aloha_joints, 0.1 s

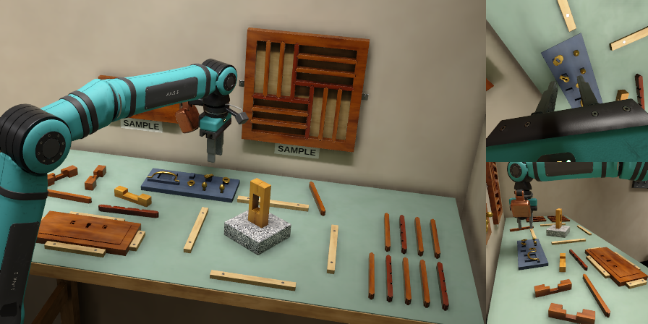R joints 49 15 81 0 84 -109, 553 -564 969, 0 0 -100, -86 50 0, 39. Camera -1019 -355 1777, 87 -16 -46, -16 -99 5
[0.853, 0.255, 1.412, 0.001, 1.467, -1.896, 0.35]

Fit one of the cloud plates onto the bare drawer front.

[0.882, 0.297, 1.418, 0.002, 1.420, -2.134, 0.35]
